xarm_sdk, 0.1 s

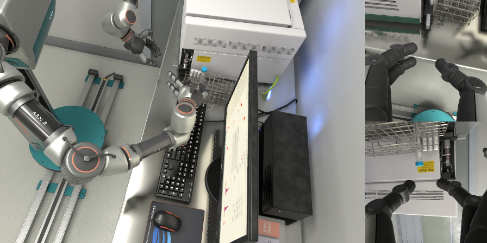R 666 -80 948, 21 90 -39, -97 23 1, 32, tips 0 -26 145, 23 100 132, 0 24 146, -23 102 130. L 496 105 870, 67 -1 -74, -2 -100 0, 28, tips 0 23 145, 23 -22 147, 0 -23 146, -23 -101 130. Base. Camera 542 -752 1811, 8 50 -86, 99 2 11
right.set_servo_cartesian([666.3, -80.4, 948.3, 179.2, 67.2, -104.2])
right.set_gripper_position(215)
right.move_thumb(0.0, -25.8, 144.8)
right.move_index(23.0, 99.6, 131.9)
right.move_middle(0.0, 23.8, 146.1)
right.move_ring(-23.0, 102.2, 129.5)
left.set_servo_cartesian([496.1, 104.8, 869.9, 180.0, -41.9, -1.0])
left.set_gripper_position(190)
left.move_thumb(0.0, 23.4, 144.8)
left.move_index(23.0, -21.9, 146.8)
left.move_middle(0.0, -22.6, 146.5)
left.move_ring(-23.0, -101.3, 130.4)
base.move(0.0, 0.0, 0.0)

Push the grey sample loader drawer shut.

right.set_servo_cartesian([666.2, -80.2, 948.3, 179.2, 67.2, -104.2])
right.move_thumb(0.0, -25.9, 144.7)
right.move_index(23.0, 103.7, 128.9)
right.move_middle(0.0, 24.0, 146.2)
right.move_ring(-23.0, 102.1, 129.6)
left.set_servo_cartesian([482.8, 104.9, 877.7, 180.2, -41.9, -1.0])
left.set_gripper_position(206)
left.move_thumb(0.0, 24.9, 144.9)
left.move_index(23.0, -23.2, 147.0)
left.move_middle(0.0, -22.5, 146.2)
left.move_ring(-23.0, -102.3, 129.5)
base.move(0.0, -0.2, 0.0)
